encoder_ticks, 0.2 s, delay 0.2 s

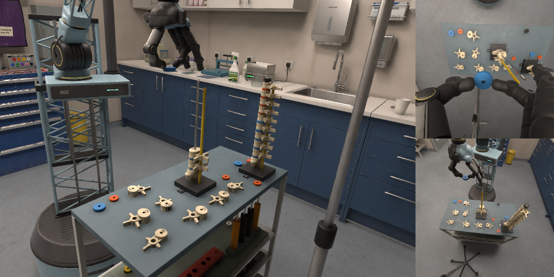R joints -22 24 -8 87 5 67 -95, 725 202 446, 2 3 -100, -31 95 3, 30, tips 0 -30 158, 30 101 174, 0 23 160, -30 101 173. Torso joints 571. Camera 1521 -140 557, -79 49 -36, 50 86 6
1798,2324,1959,3040,2107,2815,966,30,0,-30,158,30,101,174,0,23,160,-30,101,173,571

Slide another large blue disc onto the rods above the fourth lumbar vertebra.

1742,2352,1998,2989,2093,2850,987,15,0,-28,157,30,101,174,0,18,158,-30,101,173,571
